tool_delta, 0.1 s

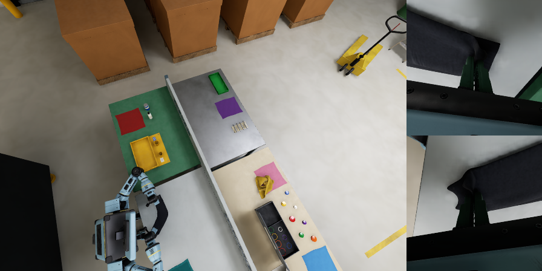R -394 1944 -274, 0 100 1, 47 -1 88, 4. L -398 1944 37, 0 100 0, -50 0 86, 4. Base. Camera 1970, 4 93 37, 100 -5 0

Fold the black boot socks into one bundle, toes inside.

R500498500499500500502 L500500500500500500502 B500500500
